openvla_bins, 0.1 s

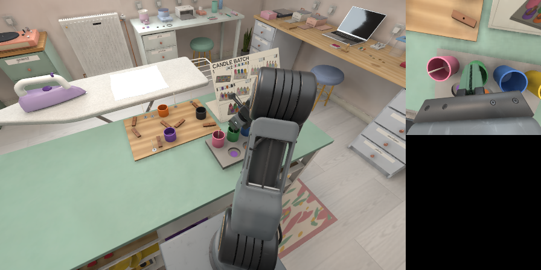R 137 -45 829, -33 35 88, 71 -53 47, 2. Base. Head -26 48. Camera 687, 0 -67 -74

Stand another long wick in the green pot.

128 128 128 128 128 128 60 128 128 128 128 128
